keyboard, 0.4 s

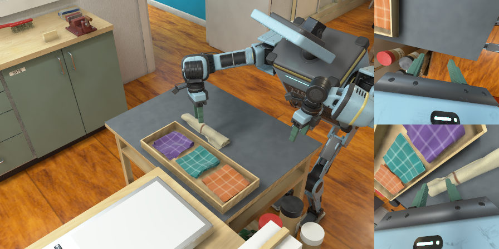R -4 925 1221, 5 97 -24, -27 24 93, 44. L 358 885 1037, -18 98 7, 76 9 64, 59. Base. Camera 1890, -4 62 79, 100 6 0

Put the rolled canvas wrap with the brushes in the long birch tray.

R> a5 r2 w22 i1 q16 z4 L> a31 f1 w24 k1 j1 x1
